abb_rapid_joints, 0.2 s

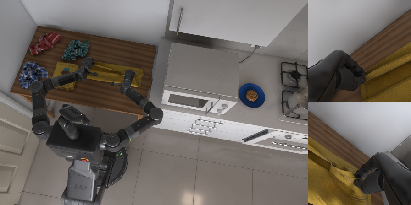R joints 88 48 -89 107 21 -61 78, 635 -191 838, 41 0 -91, 91 0 41, 0, tips 15 38 124, 22 51 126, 6 51 126, -13 47 122, -27 49 109. L joints 86 32 -86 90 20 -61 76, 693 120 818, 40 0 -92, -92 -1 -40, 0, tips 15 -38 125, 21 -51 126, 5 -50 126, -13 -47 122, -28 -49 109. Torso joints 178. Base. Camera -134 -442 2441, 34 1 -94, 16 -99 5
T_ROB_R: MoveAbsJ [88.4,48.4,-88.7,107.2,21.4,-60.6,78.1], vmax, fine, tool0;
T_ROB_R: g_MoveTo 0.0;
T_ROB_R: Set_thumb [14.9,37.9,124.4];
T_ROB_R: Set_index [21.8,50.9,125.8];
T_ROB_R: Set_middle [5.8,51.2,125.6];
T_ROB_R: Set_ring [-12.6,46.6,121.8];
T_ROB_R: Set_little [-27.1,48.7,109.4];
T_ROB_L: MoveAbsJ [85.8,31.8,-86.0,89.6,19.9,-60.6,76.5], vmax, fine, tool0;
T_ROB_L: g_MoveTo 0.0;
T_ROB_L: Set_thumb [14.7,-38.4,124.6];
T_ROB_L: Set_index [21.3,-51.4,126.0];
T_ROB_L: Set_middle [5.2,-49.9,126.1];
T_ROB_L: Set_ring [-12.5,-47.2,121.5];
T_ROB_L: Set_little [-27.9,-49.1,109.4];
Set_torso [177.7];
Set_base [0.0,0.0,0.0];

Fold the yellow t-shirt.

T_ROB_R: MoveAbsJ [88.3,48.3,-88.7,107.1,21.3,-60.5,78.2], vmax, fine, tool0;
T_ROB_R: Set_thumb [20.4,75.1,103.8];
T_ROB_R: Set_index [18.6,27.5,114.7];
T_ROB_R: Set_middle [5.1,39.9,119.0];
T_ROB_L: MoveAbsJ [85.6,31.9,-86.0,89.6,19.5,-60.5,76.7], vmax, fine, tool0;
T_ROB_L: g_MoveTo 0.1;
T_ROB_L: Set_thumb [19.9,-77.3,103.3];
T_ROB_L: Set_index [18.6,-26.9,113.8];
T_ROB_L: Set_middle [5.0,-37.3,119.2];
T_ROB_L: Set_ring [-12.5,-47.4,121.5];
T_ROB_L: Set_little [-27.8,-49.8,109.4];
Set_base [-0.2,0.0,0.0];
